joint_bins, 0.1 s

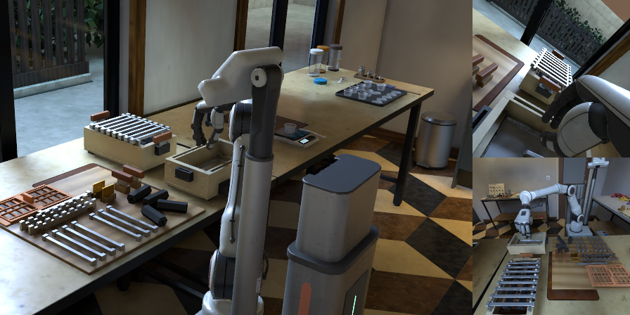R joints 60 22 74 19 73 -86, 518 -494 145, 12 0 -99, 99 -11 12, 15, tips 21 49 177, 33 85 178, 9 85 178, -13 56 90, -30 55 83. Torso joints 237. Base. Camera -575 1062 867, 49 -79 -38, -83 -55 8

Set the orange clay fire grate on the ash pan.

119 121 137 124 113 152 28 128 128 128 128 128 128 128 128 128 127 129 128 128 128 128 128 128 128 128
